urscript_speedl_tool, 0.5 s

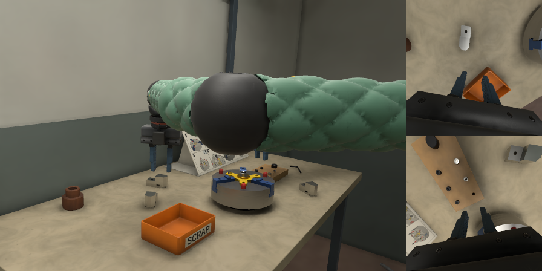R 237 333 1240, 0 100 0, 65 0 -76, 28. L -108 300 941, 0 100 0, 99 0 -11, 35. Base. Camera 451, 1 21 98, 100 -5 0

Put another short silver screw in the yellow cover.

speedl(in_tool([0.108, -0.007, 0.044, 0.00, 0.01, -1.71]), a=5) # right
rq_move(180) # right
speedl(in_tool([0.000, 0.000, 0.000, 0.00, 0.00, 0.00]), a=5) # left
rq_move(175) # left
set_base([0.000, 0.000, 0.000])
